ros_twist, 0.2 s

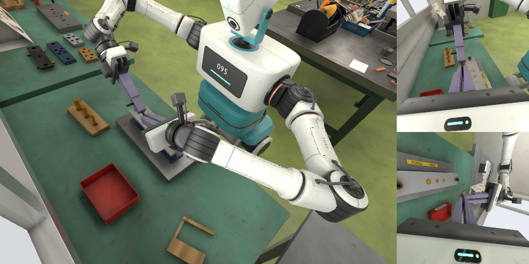R 440 -31 203, 0 87 -50, 0 50 87, 5. L 441 6 189, 0 -87 -50, -100 0 0, 6. Base. Camera 631 392 647, -48 -44 -76, -77 63 12

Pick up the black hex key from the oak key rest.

right_twist: {linear: {x: 0.000, y: 0.000, z: 0.000}, angular: {x: 0.00, y: 0.00, z: 0.00}}
right_gripper: {position: 0.000}
left_twist: {linear: {x: 0.000, y: 0.000, z: 0.000}, angular: {x: 0.00, y: 0.00, z: 0.00}}
left_gripper: {position: 0.026}
cmd_vel: {linear: {x: 0.000, y: 0.000}, angular: {z: 0.00}}
